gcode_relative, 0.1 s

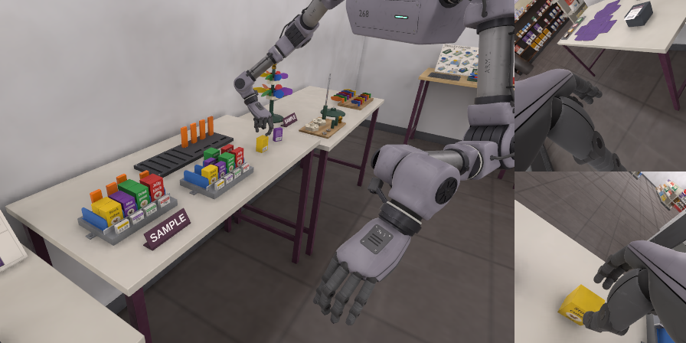R 68 -570 97, 0 0 -100, -41 91 0, 43, tips 15 18 125, 23 76 126, 5 76 126, -11 40 66, -27 38 60. L 487 385 219, 0 0 -100, -100 0 0, 96, tips 15 12 123, 26 -105 124, 5 -106 125, -16 -106 122, -40 -102 103. Base. Camera 844 643 660, -47 -75 -47, -86 51 4

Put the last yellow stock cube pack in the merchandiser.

T1 G91 G1 X-0.1 Y-0.2 Z-6.4 A-0.2 B-0.1 C-0.2 S47.0
